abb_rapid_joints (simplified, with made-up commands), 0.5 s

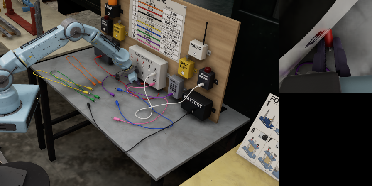R joints -31 61 -6 73 -37 21 49, 729 298 15, 55 2 -83, 5 -100 1, 12. Torso joints 498. Base. Camera 623 -1336 1004, 6 84 -55, 100 -4 5
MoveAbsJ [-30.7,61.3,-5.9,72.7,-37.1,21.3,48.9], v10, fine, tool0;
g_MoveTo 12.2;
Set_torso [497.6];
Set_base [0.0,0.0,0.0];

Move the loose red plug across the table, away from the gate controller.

MoveAbsJ [-35.2,56.9,-10.9,81.3,-35.9,18.0,55.1], v80, fine, tool0;
g_MoveTo 0.3;
